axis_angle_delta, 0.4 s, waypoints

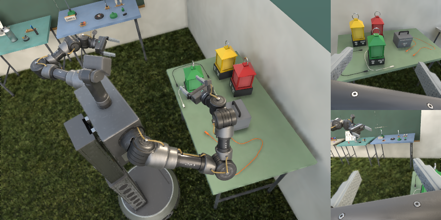R 458 -96 561, 2 99 -11, 100 -2 7, 92. L 314 504 516, 72 -63 -29, -68 -72 -13, 110. Base. Camera 13 -708 1374, 25 54 -80, 82 -56 -13

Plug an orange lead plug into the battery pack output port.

right position: 5.4 -1.3 -15.0; rotation: -0.95 0.27 -0.15 20.5; gripper: 4.9
left position: 0.0 0.0 0.0
base: 0.0 0.0 0.0
